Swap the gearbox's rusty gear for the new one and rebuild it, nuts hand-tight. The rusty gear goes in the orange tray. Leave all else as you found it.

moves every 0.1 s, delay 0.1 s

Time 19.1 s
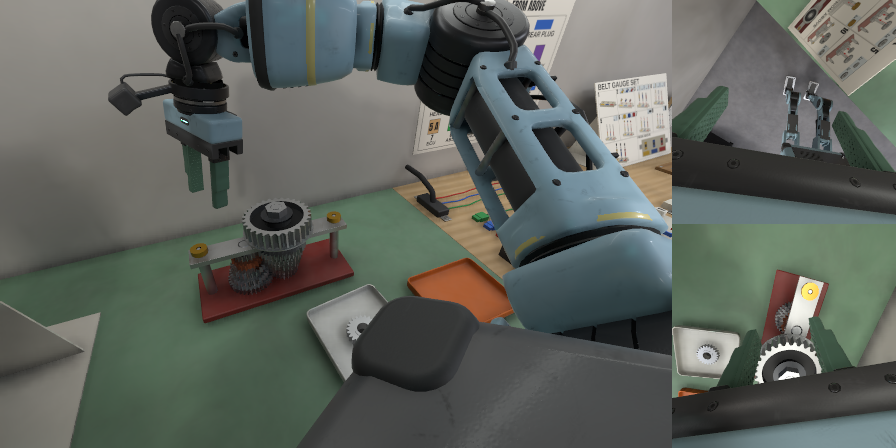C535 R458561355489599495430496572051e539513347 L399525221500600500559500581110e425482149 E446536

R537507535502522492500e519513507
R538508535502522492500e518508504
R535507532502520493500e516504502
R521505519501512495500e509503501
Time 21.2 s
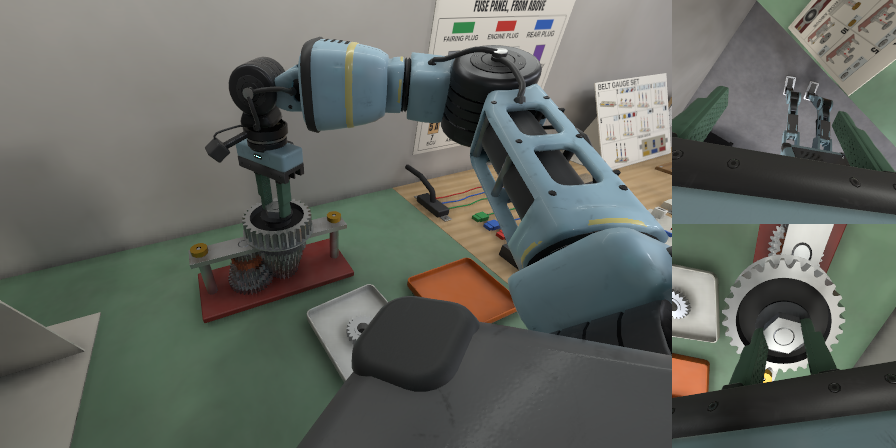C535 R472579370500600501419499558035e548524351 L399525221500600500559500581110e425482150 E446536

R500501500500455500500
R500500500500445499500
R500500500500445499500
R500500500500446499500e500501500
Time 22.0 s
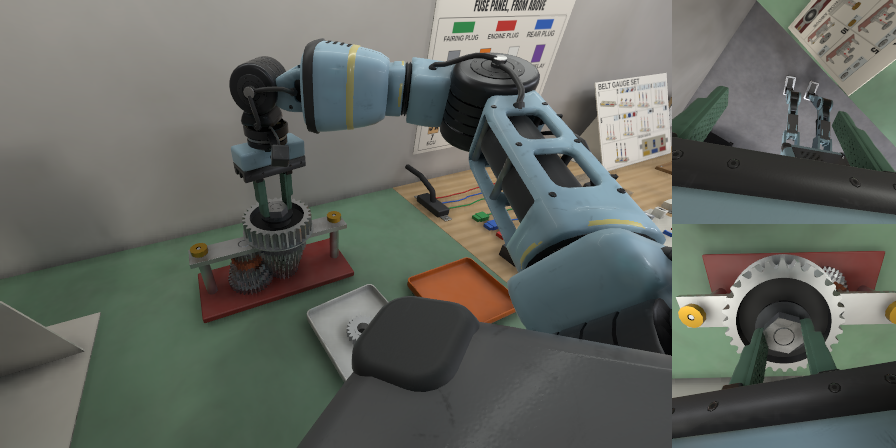C535 R472579370499600500433500426035e548527352 L399525221500600500559500581110e425482149 E446536

R500500500501446499500
R500500500501446499500
R500500500501446499500
R500500500502446499500e501501500
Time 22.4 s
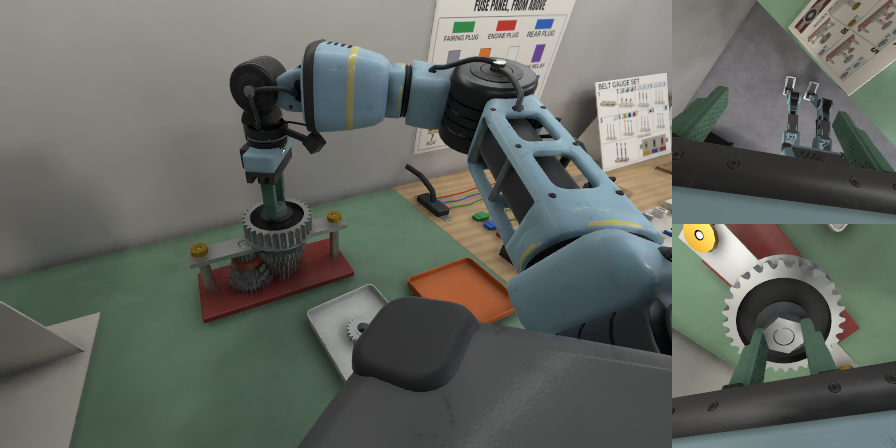C535 R472579370499600500519500402035e548528352 L399524221500600500559500581110e425482149 E446536

R500500500502446499500
R500500500502446500500
R500500500501446500500
R500500500501446500500e500500500
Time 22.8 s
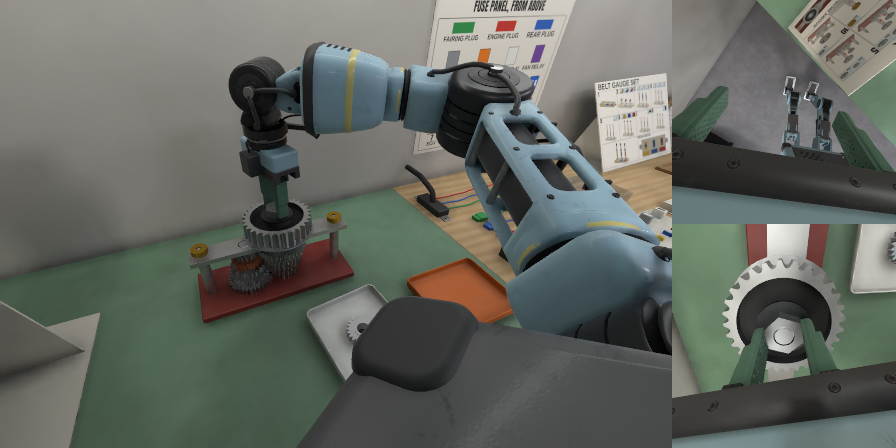C535 R472579370500600500584500446035e548530353 L399525221500600500559500581110e425482149 E446536

R500500500501445500500
R500500500501446500500
R500500500501446500500
R500500500501446500500e501500500
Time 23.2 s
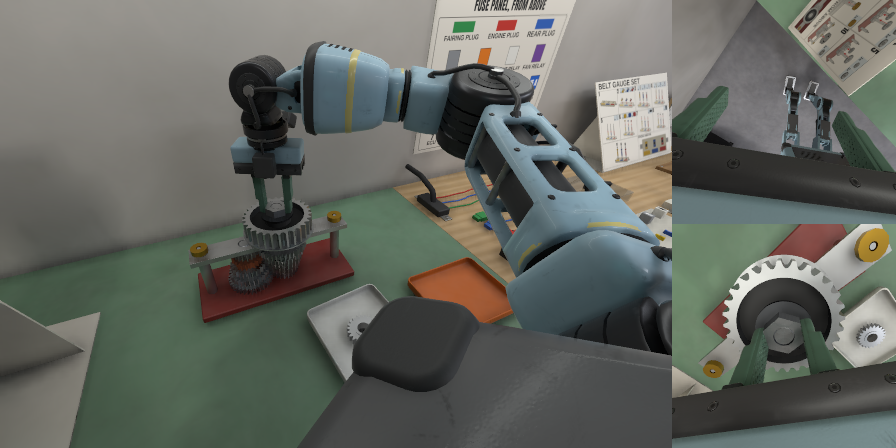C535 R472578370500600500597500526035e548530353 L399524221500600500559500581110e425482149 E446536

R500500500501446500500
R500500500501446500500
R500500500501449500500
R500500500501468500500
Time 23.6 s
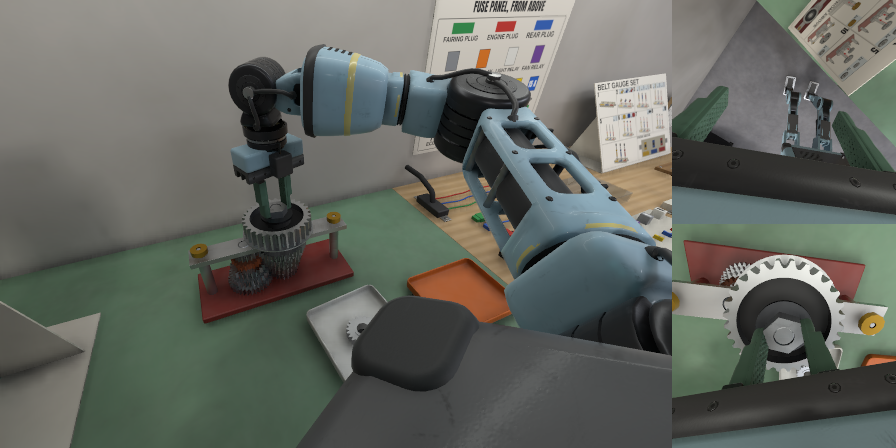C535 R472579370500600500549500587035e548532353 L399525221500600500559500581110e425482150 E446536

hold
hold
hold
R500501500501500500515
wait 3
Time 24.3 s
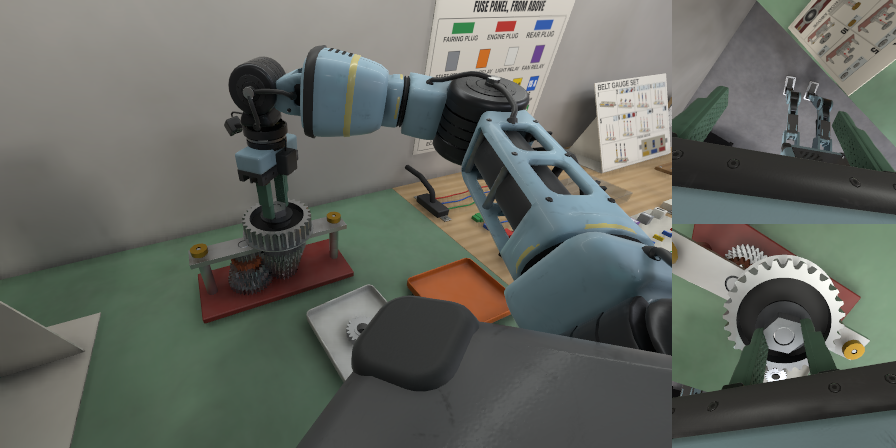C535 R472579370500600500540500592035e548532353 L399525221500600500559500581110e425482150 E446536

hold
hold
hold
hold
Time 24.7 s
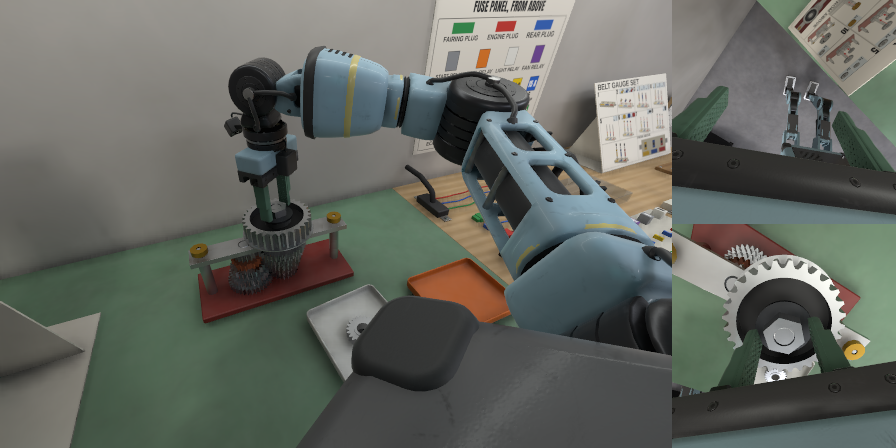C535 R472579370500600501540499592050e548532353 L399525221500600500559500581110e425482150 E446536

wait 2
R500500500500512500500
R500500500500533500500e500496499
R500500500500548501500
R500499500500553501500
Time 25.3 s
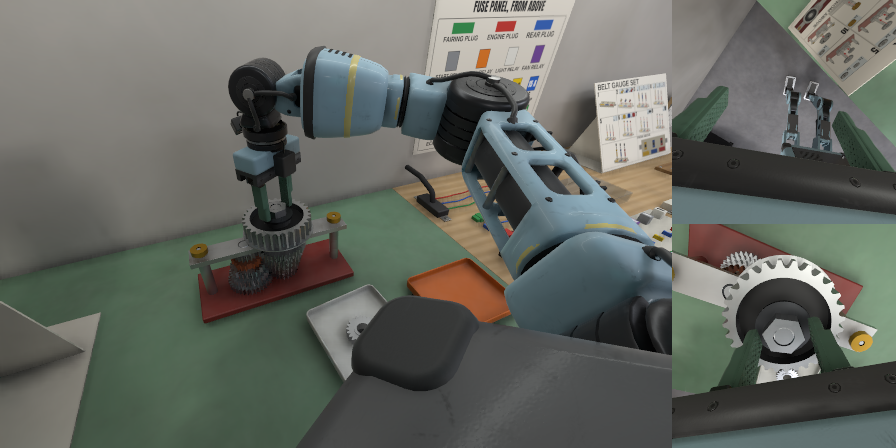C535 R472580370500600501568499574050e548531353 L399525222500600500559500581110e425482150 E446536

R500501500500553500500e499497499
R500500500500553500500
R500499500500553501500
R500500500500553501500e501497499
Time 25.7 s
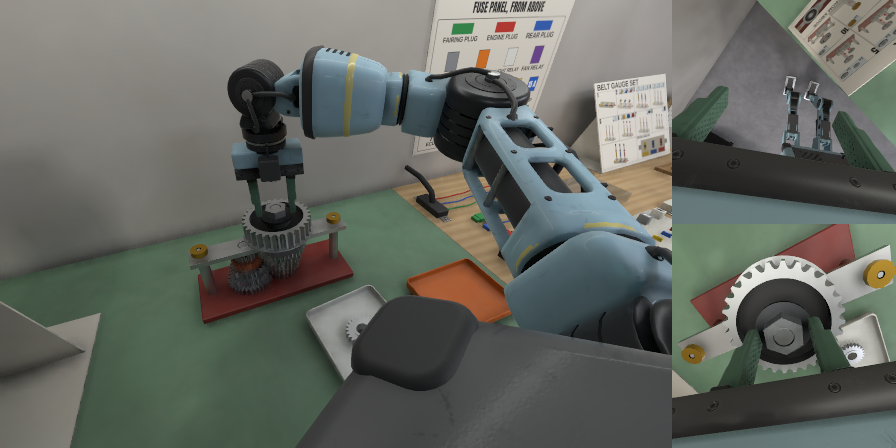C535 R472580370500600501600500502050e548531353 L399525222500600500559500581110e425482150 E446536

R500500500500553501500
R500499500500552501500
R500499500500552501500e501496499
R500501500500553500500
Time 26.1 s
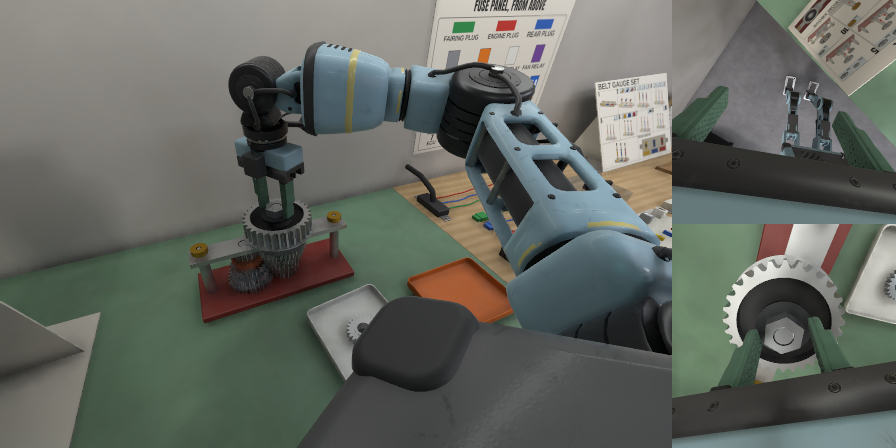C535 R472579370499600501563501423050e548528352 L399525221500600500559500581110e425482149 E446536

R500500500500553500500
R500501500500553501500
R500500500500553501500e501496499
R500500500500553501500
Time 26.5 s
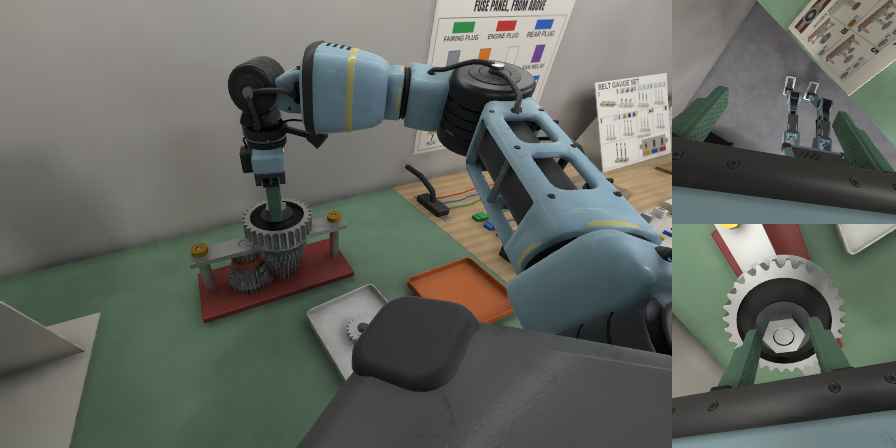C535 R472579370500600501498501400050e548527352 L399525221500600500559500581110e425482150 E446536

R500499500500553501500
R500501500499553500500e500497499
R500500500500553500500
R500500500500553500500
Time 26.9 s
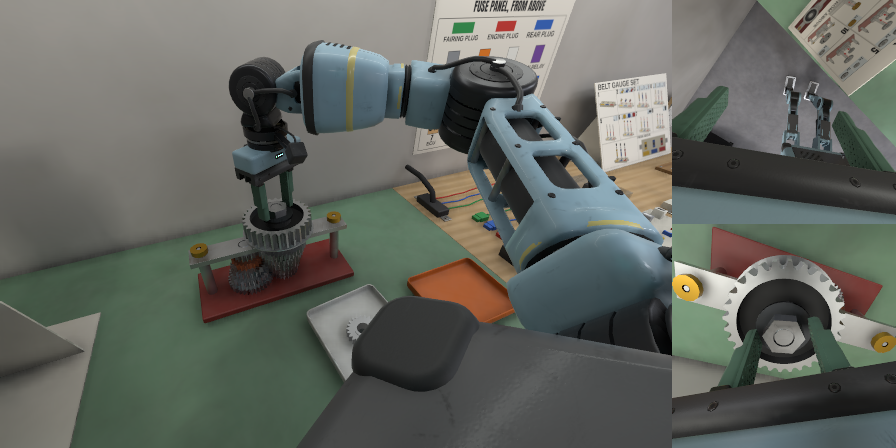C535 R472579370500600501420500440050e548526352 L399525221500600500559500581110e425482149 E446536

R500500500500553501500e500496499
R500500500500553501500
R500499500500552501500
R500500500500553500500e498496499
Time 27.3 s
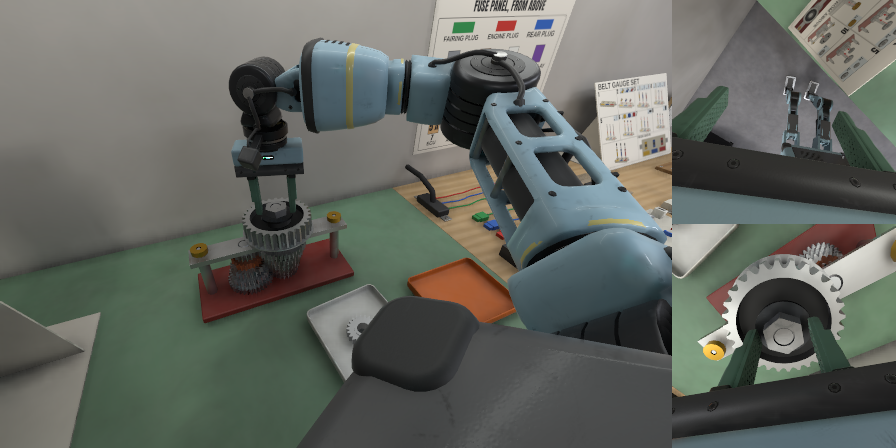C535 R472579370499600501400499506050e548525351 L399525221500600500559500581110e425482150 E446536

R500500500500553500500
R500500500500553500500
R500500500500541501500e499495499
R500500500500520500500
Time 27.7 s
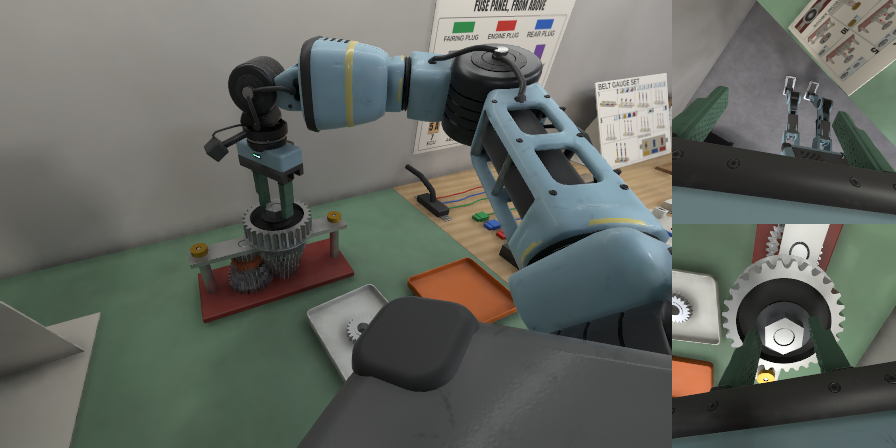C535 R472579370500600501438499578050e548523351 L399525221500600500559500581110e425482149 E446536

hold
hold
R500500500500499500460
R500500500500500501460
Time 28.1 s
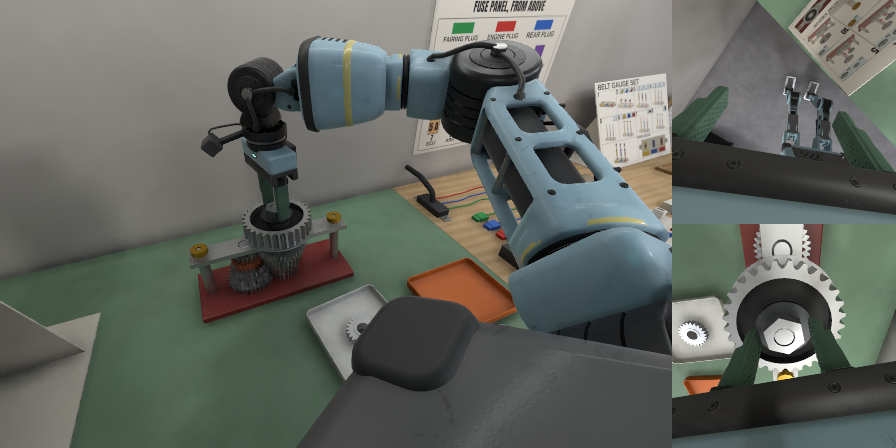C535 R472579370500600501441499581050e548523351 L399525221500600500559500581110e425482150 E446536

R500500500500500500460
R500500500500500500464
hold
hold
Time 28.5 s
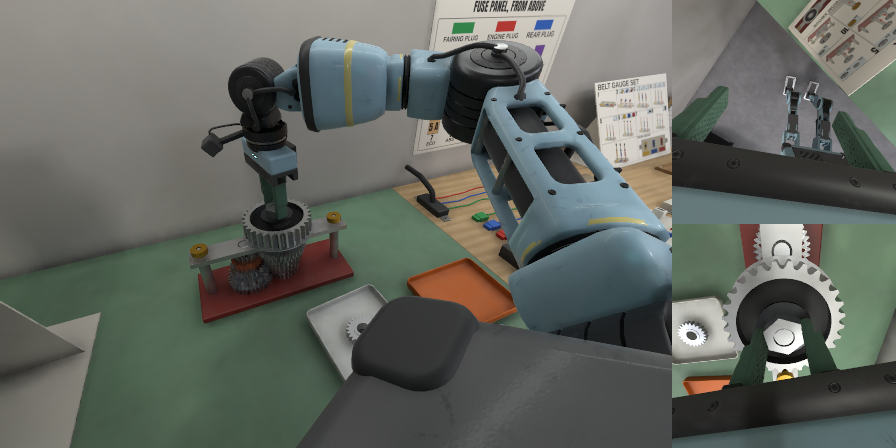C535 R472579370500600501441499581035e548523351 L399525221500600500559500581110e425482150 E446536

R500500500500488500500
R500500500500466500500
R500500500500452499500
R500500500500448499500
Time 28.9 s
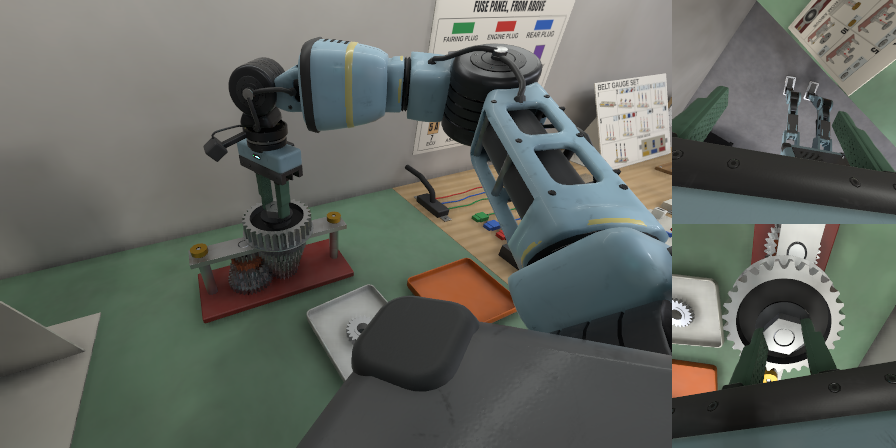C535 R472579370499600501413499549035e548524351 L399525221500600500559500581110e425482150 E446536

R500500500500447499500e500501500
R500500500500446499500
R500500500500446499500
R500500501501447499500
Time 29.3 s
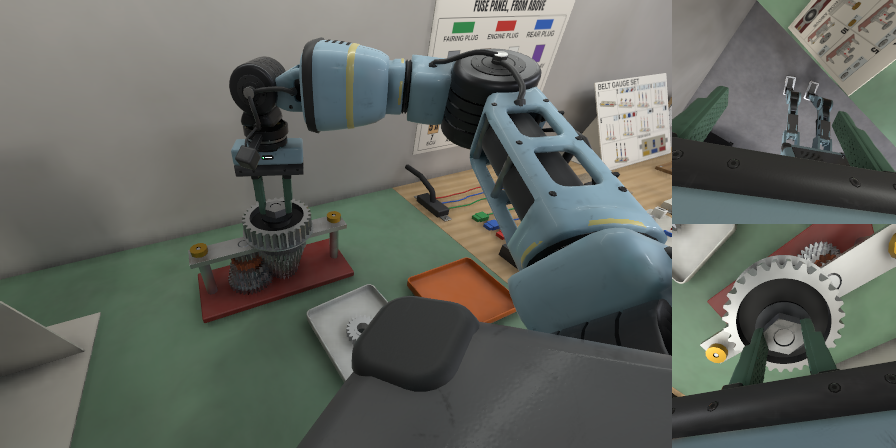C535 R472579370499600500405499470035e548526352 L399525221500600500559500581110e425482149 E446536

R500500501501448499500e499500500
R500500501501447499500
R500500500501447499500
R500500500501447499500
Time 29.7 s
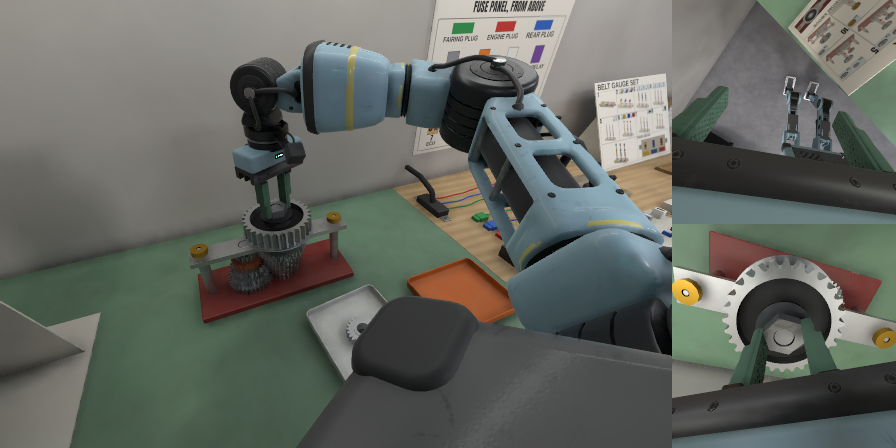C535 R472579370499600500464499407035e548527352 L399525221500600500559500581110e425482149 E446536

R500500500502447499500
R500500500502447499500e499500500
R500500500502447499500
R500500500502447499500
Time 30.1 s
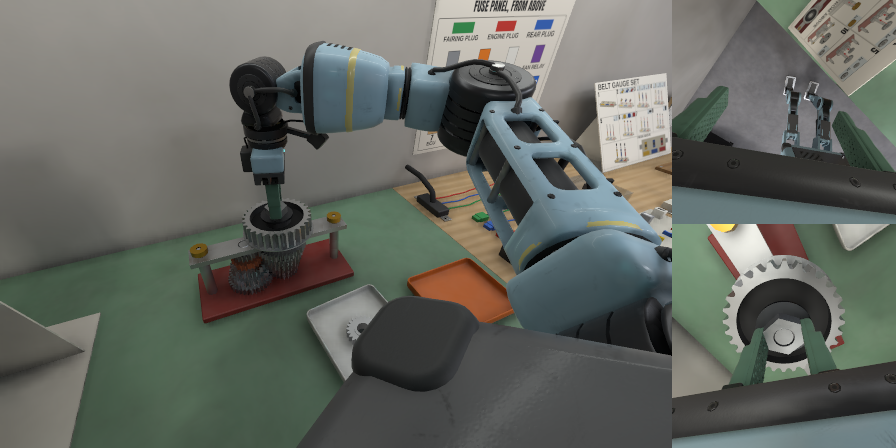C535 R472579370499600500533500406035e548528352 L399525221500600500559500581110e425482149 E446536

R500500500501447500500
R500500500501447500500e499499500
R500500500501447500500
R500500500501447500500
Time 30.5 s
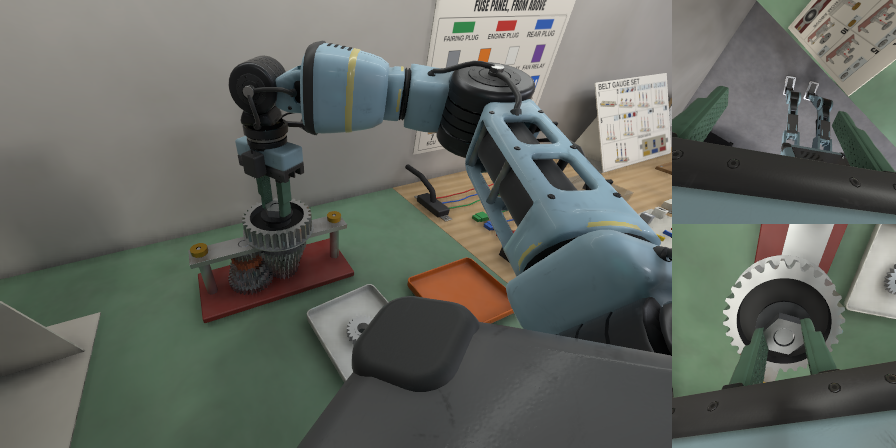C535 R472578370500600500591500458035e548528352 L399524221500600500559500581110e425482149 E446536

R500500500501447500500
R500500500501447500500
R500500500501447500500e501500500
R500500500501447500500
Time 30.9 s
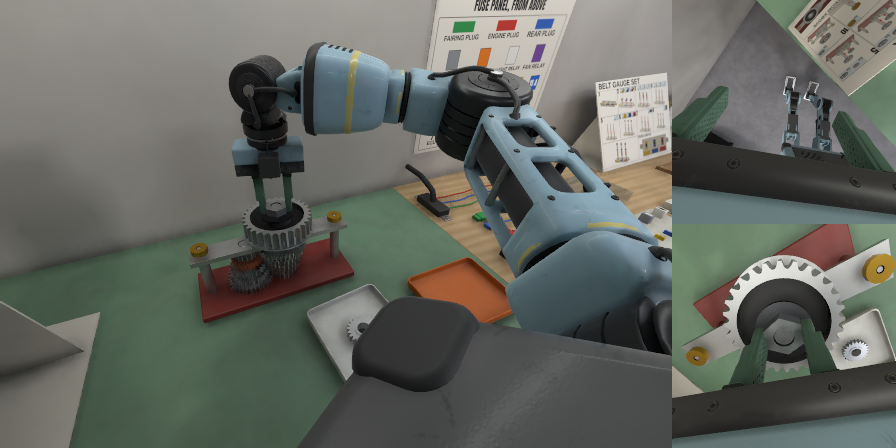C535 R472579370500600500589500546035e548530353 L399525221500600500559500581110e425482150 E446536

R500500500501447500500
R500500500501447500500
R500500500501458500500
R500500500501480500500
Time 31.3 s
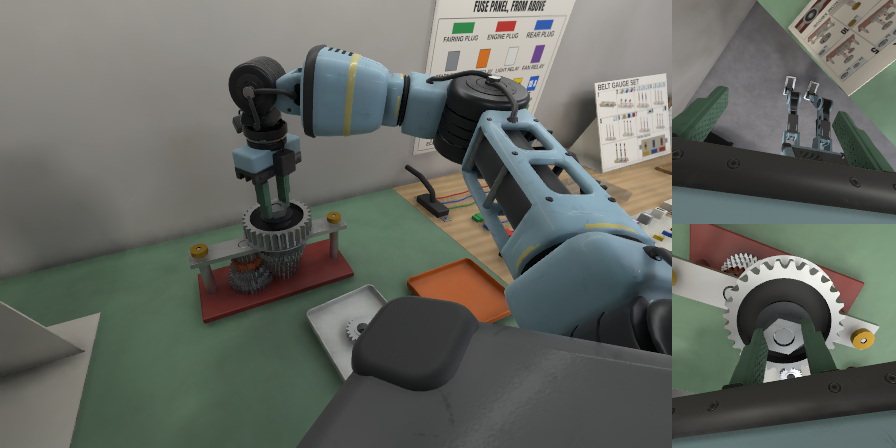C535 R472579370500600500541500591035e548532353 L399525221500600500559500581110e425482150 E446536

R500500500501495500500
hold
hold
R500500500501500500515
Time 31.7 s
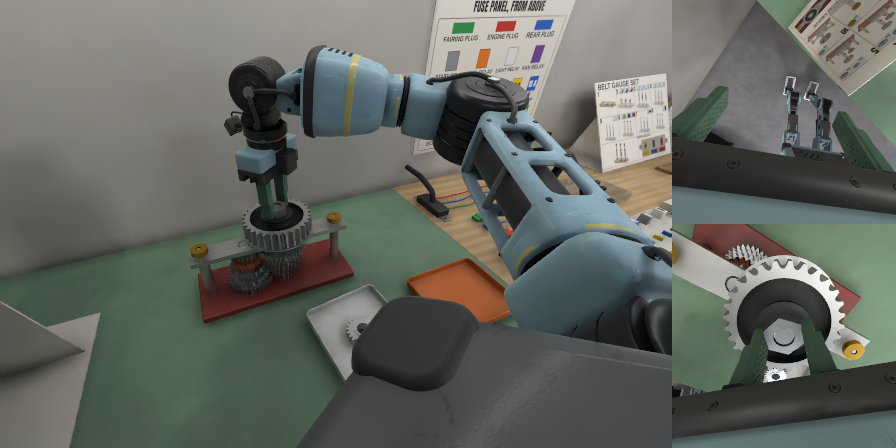C535 R472579370500600500540500592035e548532353 L399525221500600500559500581110e425482149 E446536

hold
hold
hold
hold
hold
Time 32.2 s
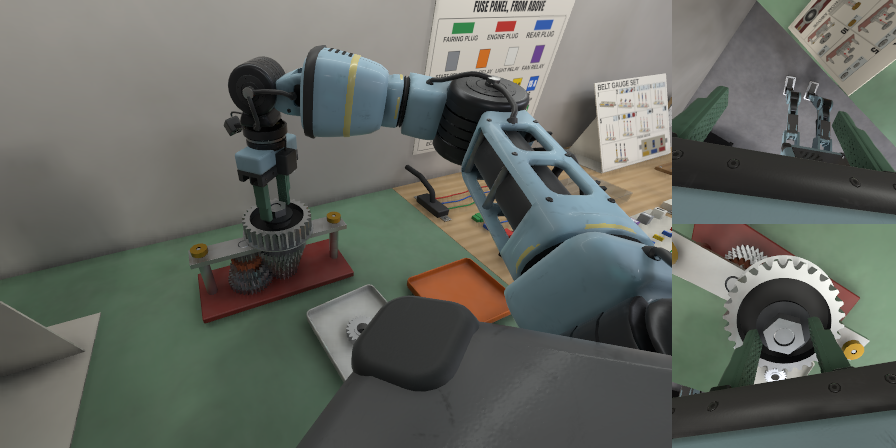C535 R472579370500600501540499592050e548532353 L399525221500600500559500581110e425482150 E446536

R500500500500512500500e499496499
R500500500500534500500
R500500500500548501500
R500500500500552501500
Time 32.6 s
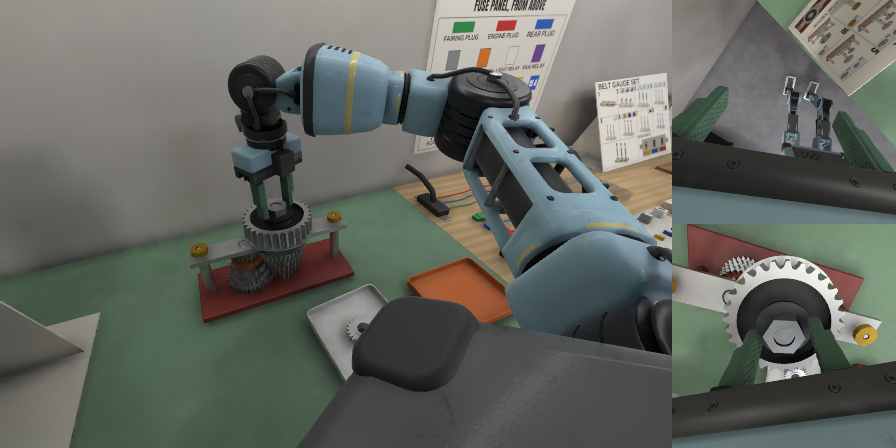C535 R472578370499600501575500566050e548531353 L399525221500600500559500581110e425482150 E446536

R501500500500553500500e500496499
R500500500500553500500
R500500500500553501500
R500500500500553501500e501496499
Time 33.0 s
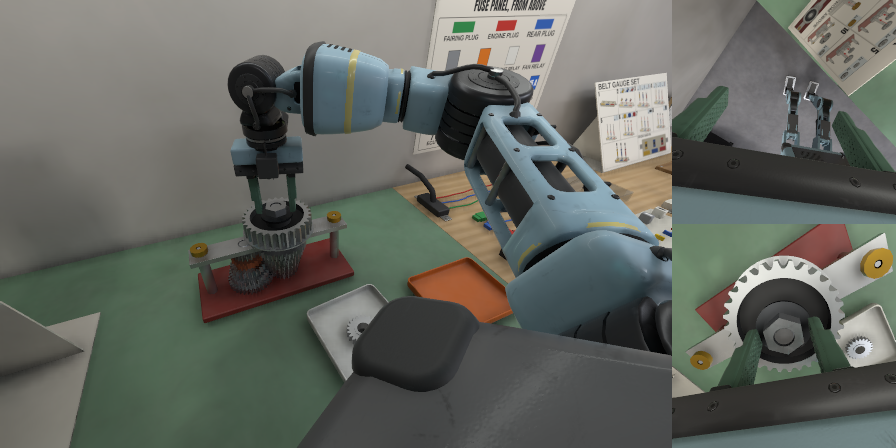C535 R472579370500600501600500492050e548530353 L399525221500600500559500581110e425482150 E446536

R500500500500553501500
R500500500500552501500
R500500500500553501500
R500500500500553501500e500495499
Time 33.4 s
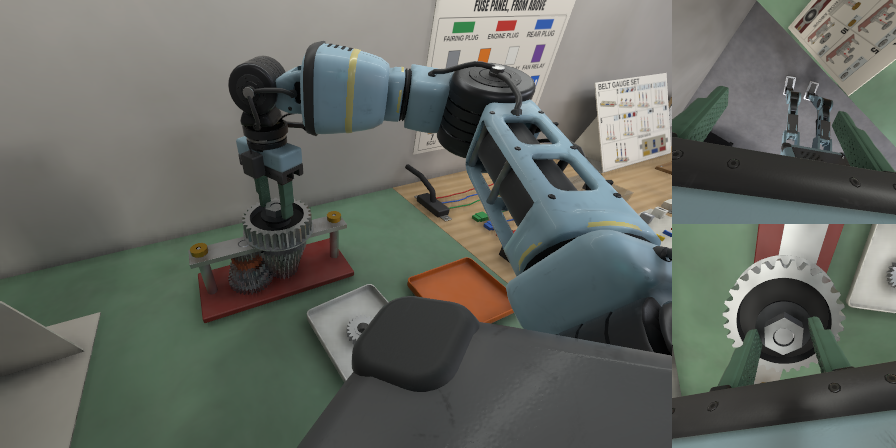C535 R472579370499600501555501416050e548529352 L399525221500600500559500581110e425482149 E446536

R500500500500553500500
R500499500499553500500
R500500500499553501500
R500500500500553501500
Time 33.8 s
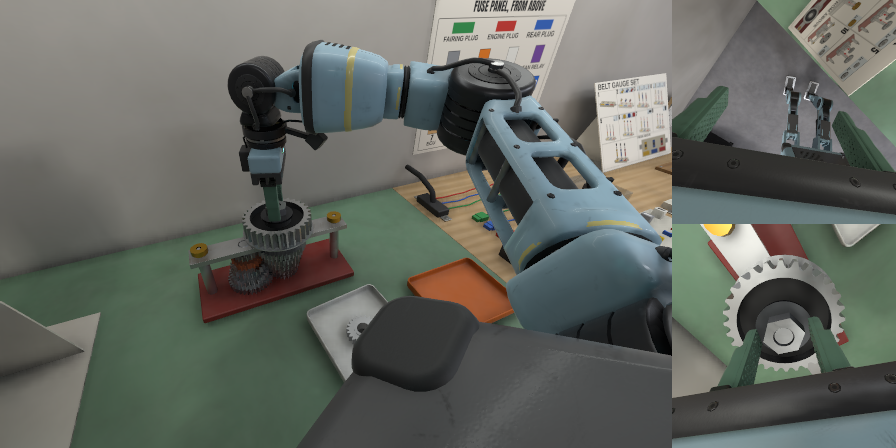C535 R472579370500600500478500402050e548528352 L399525221500600500559500581110e425482150 E446536

R500500500500553500500e499496499
R500500500500553500500
R500500500501553501500
R500500500500553501500e500495499
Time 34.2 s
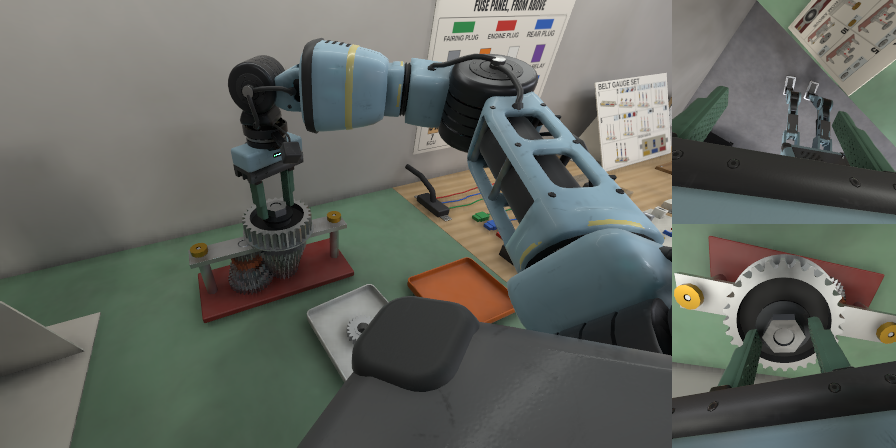C535 R472579370499600501420500440050e548526352 L399525221500600500559500581110e425482150 E446536

R500500500500553500500
R500500500500553500500
R500501500500552500500
R500500500500552501500e500496499
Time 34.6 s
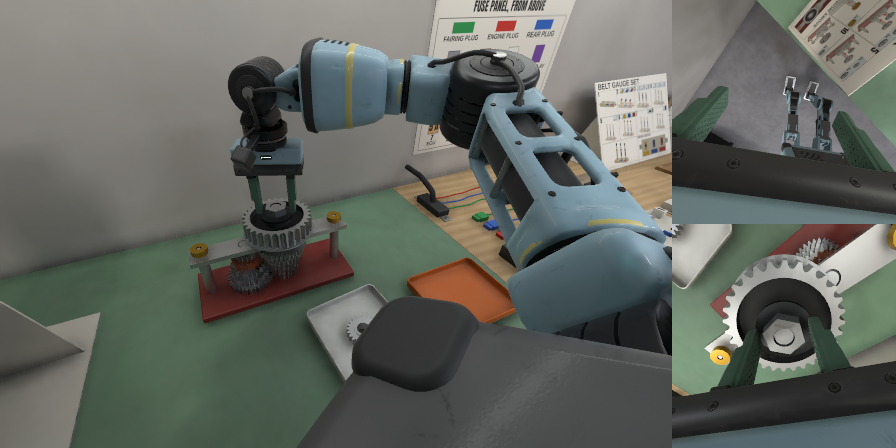C535 R472579370500600501403500526050e548525351 L399525221500600500559500581110e425482150 E446536

R500500500500553501500
R500499500500553500500e499494498
R500500500500541500500
R500500500500520500500
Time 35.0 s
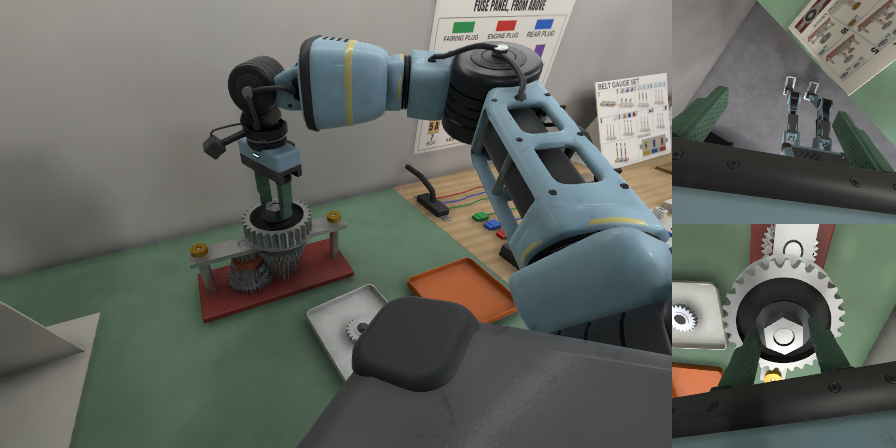C535 R472578370500600501438499578050e548523351 L399525221500600500559500581110e425482149 E446536

R500500500
hold
R500500500500499500460
R500500500500499500460
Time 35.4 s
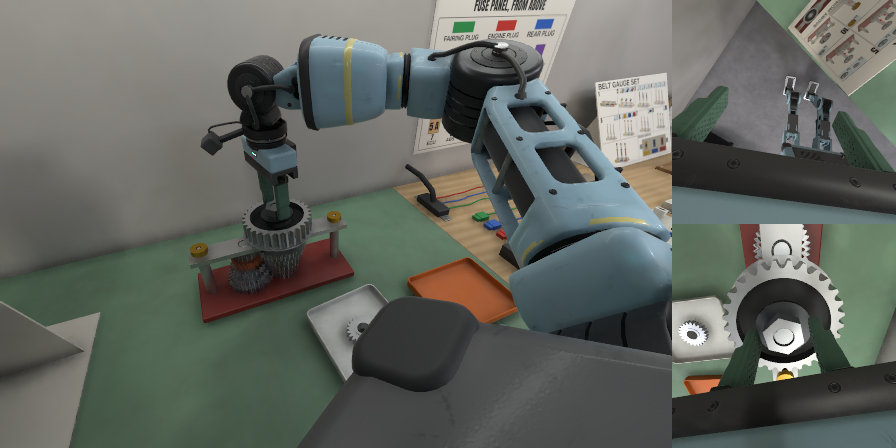C535 R472578370500600501441499581036e548523351 L399524221500600500559500581110e425482149 E446536

R500500500500500500460
R500500500500500500490
R500500500500488500490
R500500500500467500490
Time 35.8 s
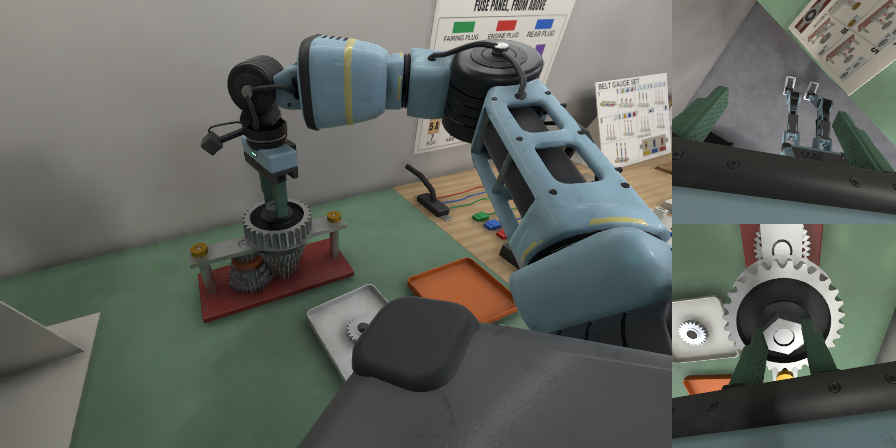C535 R472578370500600501435499576035e548523351 L399524221500600500559500581110e425482149 E446536

R500500500500452500500
R500500500500448500500e500502501
R500500500500447499500
R500500500500446499500
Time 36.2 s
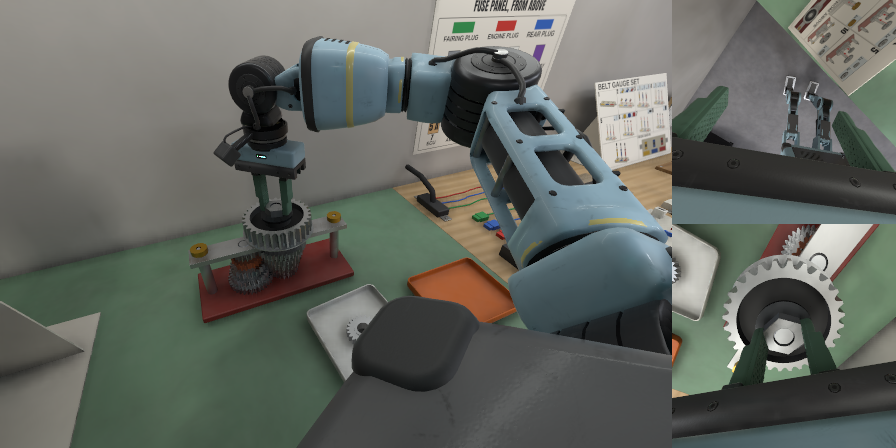C535 R472579370499600501401499511035e548525351 L399525221500600500559500581110e425482150 E446536

R500500500500447499500
R500500500500448499500e499501500
R500500500500447499500
R500500500501447499500
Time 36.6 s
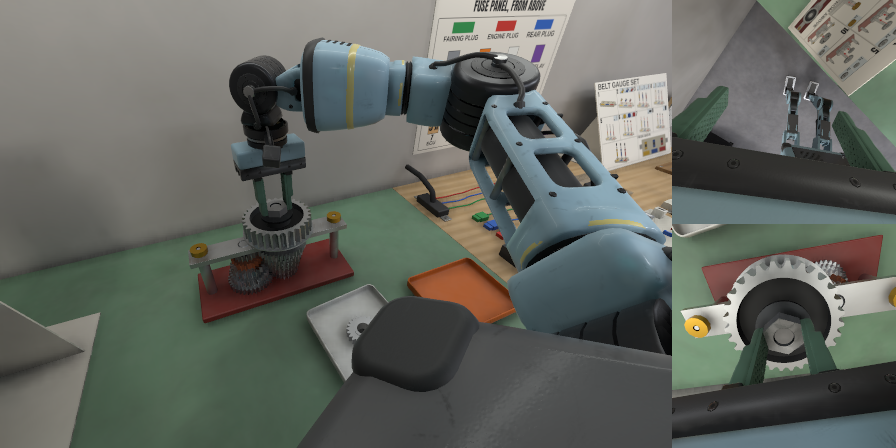C535 R472578370499600500423499436035e548526352 L399525221500600500559500581110e425482149 E446536

R500500500501447499500
R500500500501447499500e499500500
R500500500501447499500
R500500500501447499500
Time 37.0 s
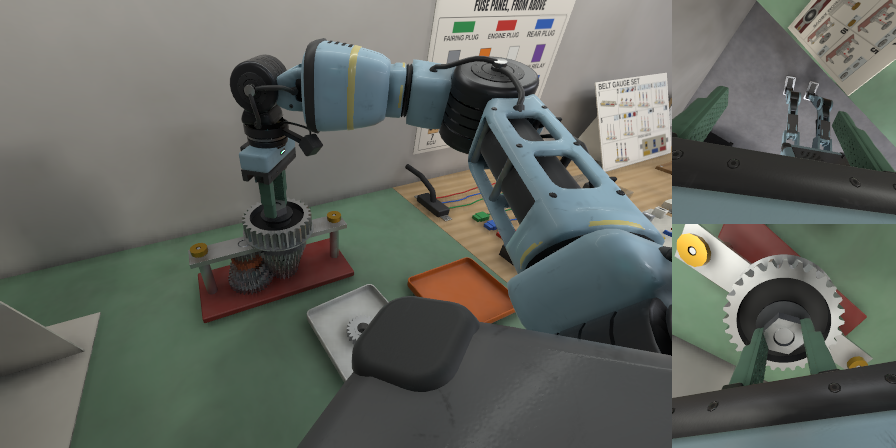C535 R472578370499600500493500400035e548527352 L399524221500600500559500581110e425482149 E446536

R500500500502447499500
R500500500502447499500e498499500
R500500500502447499500
R500500500501447500500
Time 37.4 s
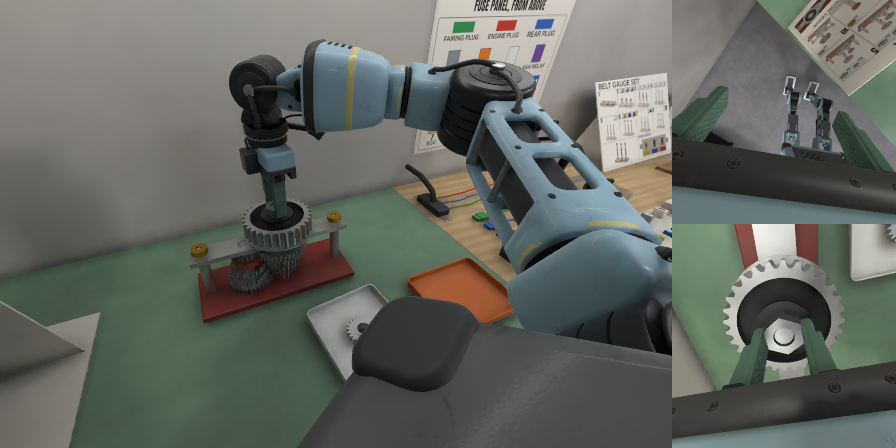C535 R472578370500600500567500426035e548528352 L399525221500600500559500581110e425482149 E446536

R500500500501446500500
R500500500501447500500
R500500500501447500500e501500500
R500500500501447500500
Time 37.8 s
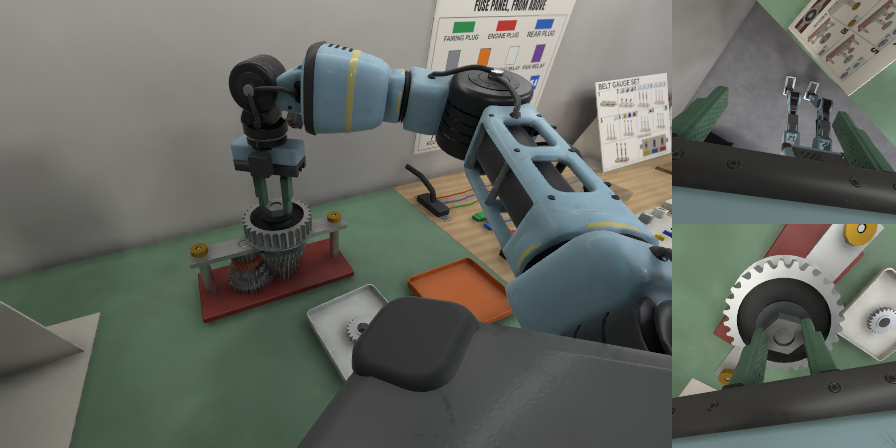C535 R472579370500600500600500508035e548530353 L399525221500600500559500581110e425482150 E446536

R500500500501447500500
R500500500501447500500
R500500500501447500500e499500500
R500500500501447500500
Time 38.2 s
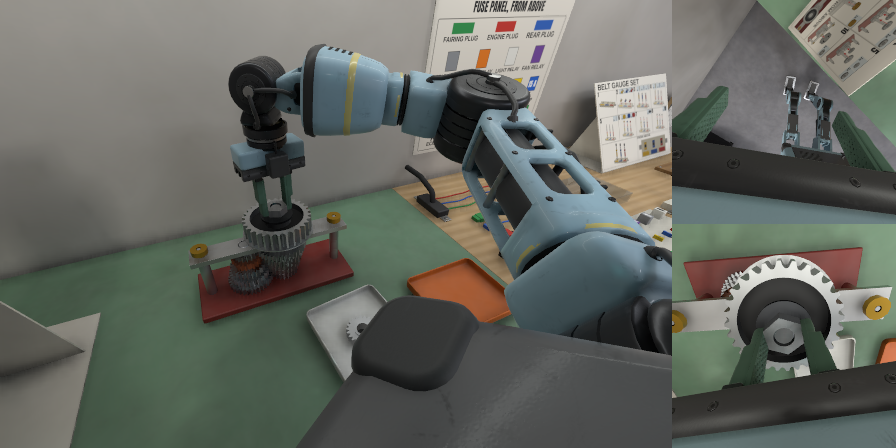C535 R472578370500600500564500577035e548530353 L399525221500600500559500581110e425482149 E446536

R500500500501459500500
R500500500501480500500
hold
hold
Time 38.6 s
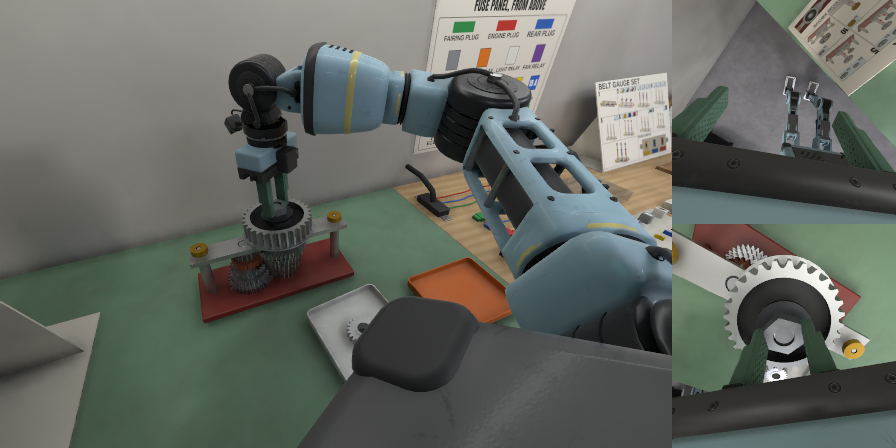C535 R472578370500600500540500592035e548531353 L399524221500600500559500581110e425482149 E446536

R500500500501500500515
hold
hold
hold
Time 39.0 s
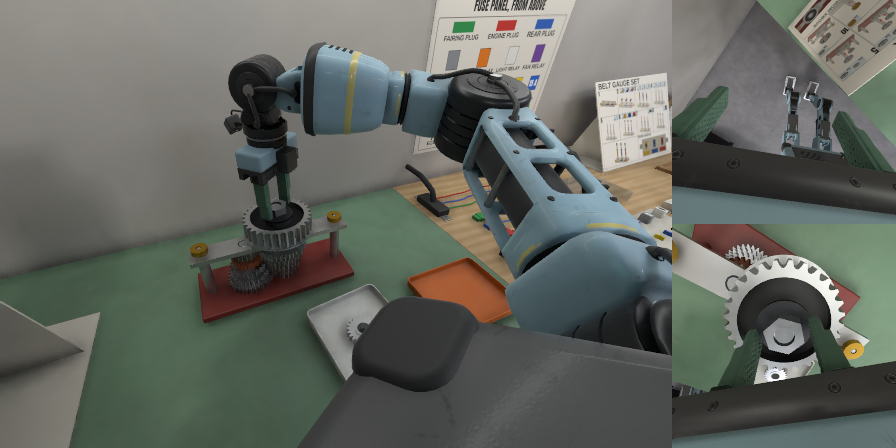C535 R472578370500600501540500592050e548531353 L399524221500600500559500581110e425482149 E446536

hold
hold
R500500500500504500500
R500500500500523500500
R500500500500542500500
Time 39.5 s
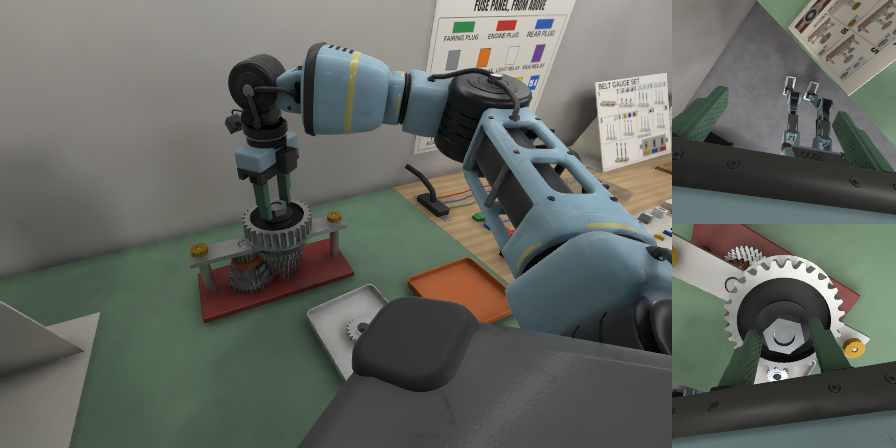C535 R472578370500600501553500584050e548531353 L399524221500600500559500581110e425482149 E446536

R500501500500551501500e502496499
R500501500500553501500
R500500500500553500500
R500500500500553500500
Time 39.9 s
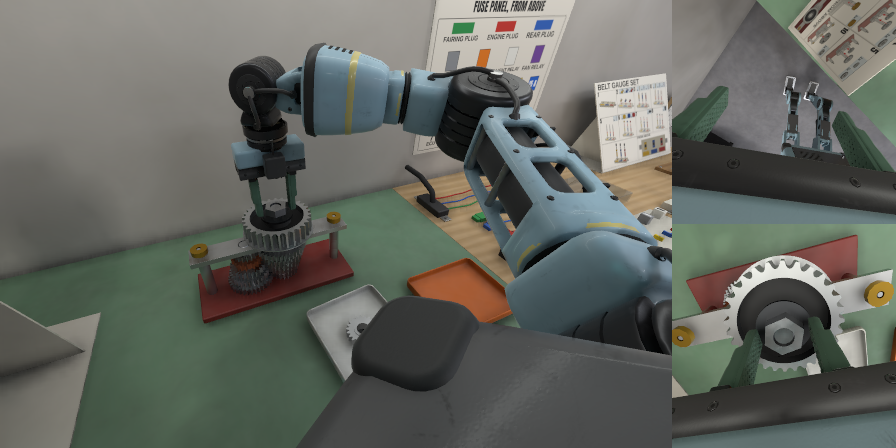C535 R472579370500600501598500522050e548530353 L399525221500600500559500581110e425482150 E446536

R500499500500553501500e501496499
R500500500500553501500
R500500500500553501500
R500500500500552501500
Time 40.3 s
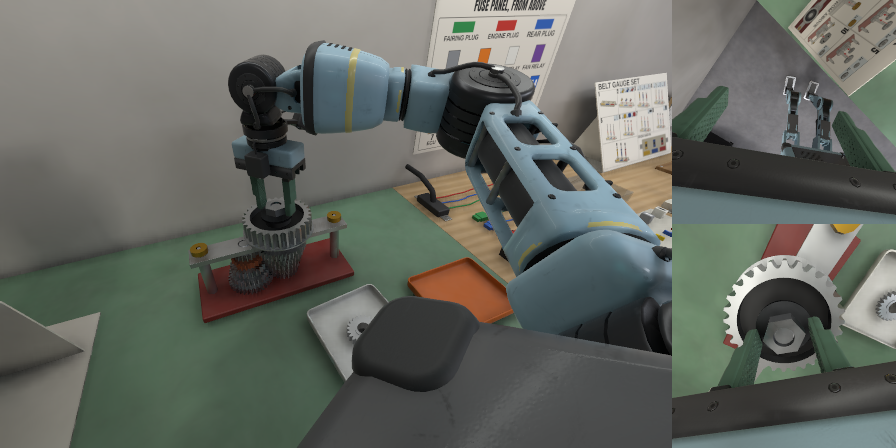C535 R472578370499600501583501444050e548529352 L399524221500600500559500581110e425482149 E446536

R500500500500552500500e499496499
R500500500500553500500
R500500500500553501500
R501501500500553501500e502496499
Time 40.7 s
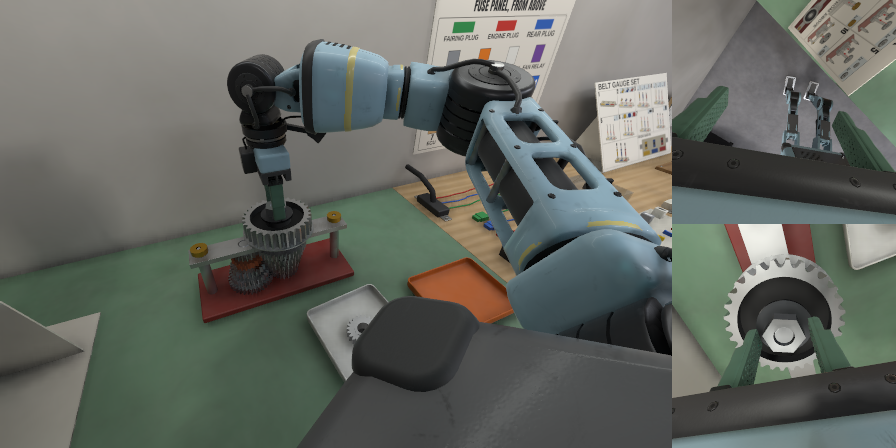C535 R472578370500600501518501402050e548528352 L399525221500600500559500581110e425482150 E446536

R500500500500553501500
R499499500500553501500
R500500500500553500500
R500500500500553500500e499496499
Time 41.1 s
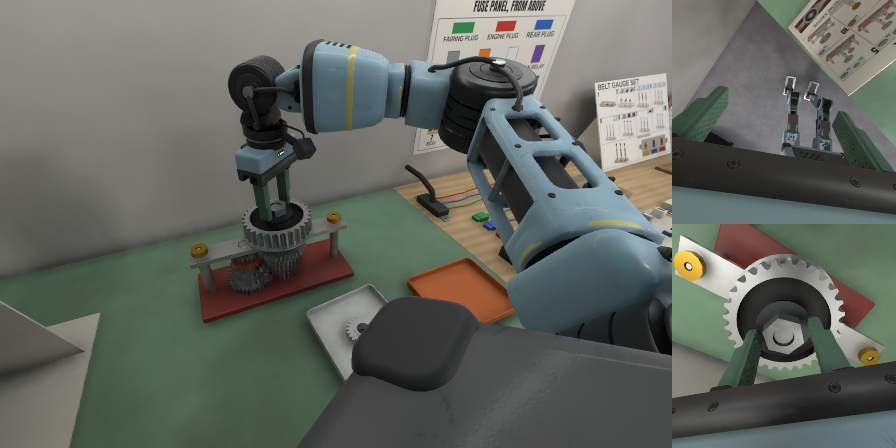C535 R472579370500600501442501419050e548527352 L399525221500600500559500581110e425482150 E446536

R500500500500553501500
R500500500500553501500e500496499
R501501500499553500500
R500499500500553501500
